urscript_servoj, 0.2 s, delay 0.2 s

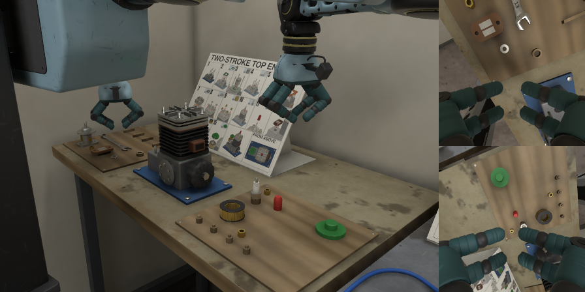R joints 81 68 -90 126 -98 85 89, 382 -233 195, 0 1 -100, -87 50 0, 14, tips 19 -15 109, 19 15 109, -19 15 109, -19 -15 109. L joints 79 72 -108 126 -110 69 24, 346 258 96, -1 -1 -100, 82 -58 0, 20, tips 19 18 109, 19 -18 109, -19 -18 109, -19 18 109. Torso joints 842. Base. Camera -278 -561 412, 74 57 -34, 61 -79 0
servoj([1.4120, 1.1864, -1.5666, 2.2074, -1.7055, 1.4818, 1.5517]) # right
rq_move(223) # right
set_thumb([0.019, -0.015, 0.109]) # right
set_index([0.019, 0.015, 0.109]) # right
set_middle([-0.019, 0.015, 0.109]) # right
set_ring([-0.019, -0.015, 0.109]) # right
servoj([1.3725, 1.2486, -1.8848, 2.2045, -1.9255, 1.2084, 0.4120]) # left
rq_move(209) # left
set_thumb([0.019, 0.018, 0.109]) # left
set_index([0.019, -0.018, 0.109]) # left
set_middle([-0.019, -0.018, 0.109]) # left
set_ring([-0.019, 0.018, 0.109]) # left
set_torso([0.842])
set_base([0.000, 0.000, 0.0000])

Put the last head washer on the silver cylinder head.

servoj([1.4129, 1.1866, -1.5662, 2.2085, -1.7050, 1.4835, 1.5525]) # right
rq_move(222) # right
servoj([1.2863, 1.2118, -1.9899, 2.0326, -2.0183, 1.0226, 0.4094]) # left
rq_move(210) # left
set_ring([-0.019, 0.018, 0.110]) # left
